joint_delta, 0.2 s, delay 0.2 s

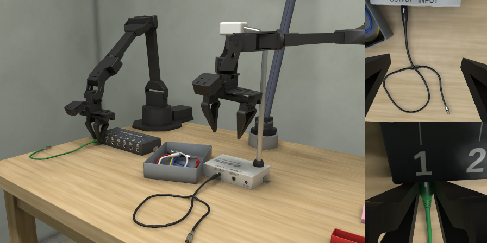R joints 8 7 123 0 48 5, 392 -422 22, 4 0 -100, -6 100 0, 11. L joints 45 25 68 2 85 46, 400 121 157, 0 -5 -100, -2 100 -5, 66. Camera 1057 577 378, -72 -65 -24, -67 74 0

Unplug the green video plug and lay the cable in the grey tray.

R500524469500534500495
